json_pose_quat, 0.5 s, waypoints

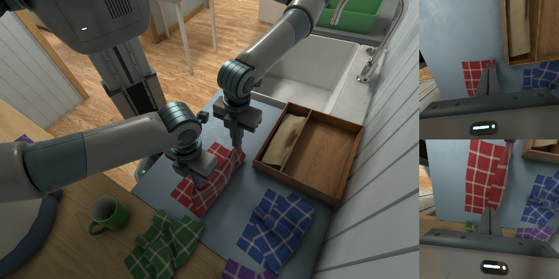R 540 -12 112, 0 0 -100, 92 38 0, 2. L 490 164 99, 0 0 -100, 92 39 0, 2. Base. Camera 802 -78 669, -54 25 -81, 55 83 -11
{"right": {"position": [0.540, -0.012, 0.112], "rotation": [0.001, 0.556, 0.831, 0.001], "gripper": 0.002}, "left": {"position": [0.490, 0.164, 0.099], "rotation": [0.001, 0.553, 0.833, 0.001], "gripper": 0.002}, "base": [0.000, 0.000, 0.000]}

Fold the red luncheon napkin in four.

{"right": {"position": [0.487, -0.034, 0.085], "rotation": [-0.001, 0.556, 0.831, -0.001], "gripper": 0.003}, "left": {"position": [0.449, 0.149, 0.075], "rotation": [0.000, 0.553, 0.833, 0.001], "gripper": 0.003}}
